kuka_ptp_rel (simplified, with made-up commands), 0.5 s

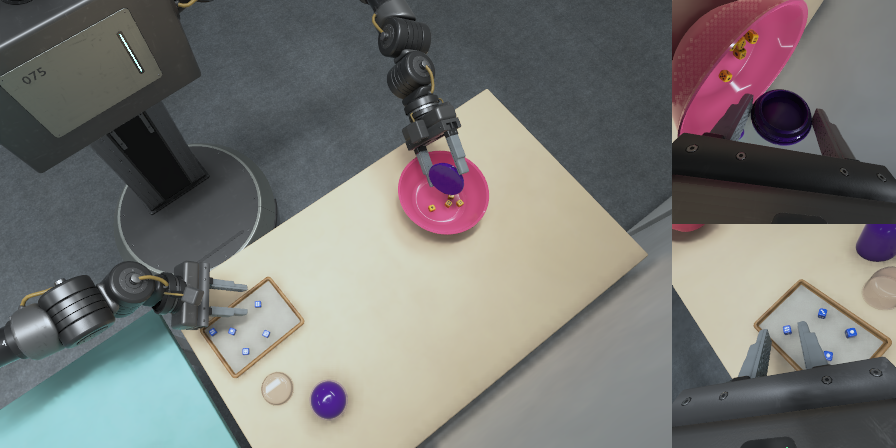R joints 76 33 -87 119 -42 -31 -79, 524 -23 62, 43 62 -66, 82 -57 0, 34. L joints -1 64 -5 113 -17 -13 2, 581 436 102, 92 -30 -27, 36 32 87, 73. Torso joints 645. Base. Camera 764 10 957, -26 21 -94, 62 79 1

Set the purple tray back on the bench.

R: PTP_REL {A1 -0.02, A2 0.00, A3 0.01, A4 -0.12, A5 0.04, A6 0.11, A7 -0.08}
L: PTP_REL {A1 10.67, A2 3.11, A3 -7.36, A4 1.29, A5 -4.00, A6 0.60, A7 -32.31}
L: GRIP(63.5)
